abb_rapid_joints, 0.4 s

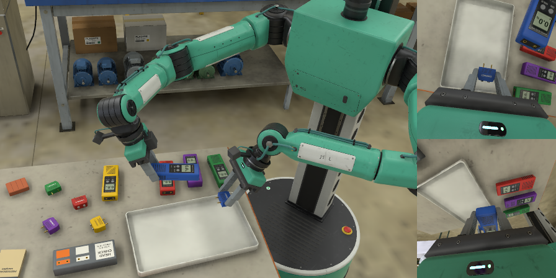R joints 81 23 -64 48 92 -107 77, 742 -210 146, -26 31 -91, -77 -64 0, 44. L joints 84 22 -90 97 64 -65 43, 649 -33 92, 40 -30 -86, -59 -80 1, 39. Torso joints 620. Camera 1350 352 929, -65 -43 -63, -59 80 6
T_ROB_R: MoveAbsJ [81.0,22.9,-64.1,47.9,92.1,-106.7,76.9], vmax, fine, tool0;
T_ROB_R: g_MoveTo 44.3;
T_ROB_L: MoveAbsJ [83.6,22.2,-90.1,97.2,63.6,-64.8,43.5], vmax, fine, tool0;
T_ROB_L: g_MoveTo 38.9;
Set_torso [620.2];

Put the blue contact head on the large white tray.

T_ROB_R: MoveAbsJ [80.9,22.9,-64.1,47.8,92.2,-106.7,76.8], vmax, fine, tool0;
T_ROB_R: g_MoveTo 34.6;
T_ROB_L: MoveAbsJ [79.3,21.9,-93.0,95.4,58.4,-60.8,45.1], vmax, fine, tool0;
T_ROB_L: g_MoveTo 0.0;
Set_torso [621.9];
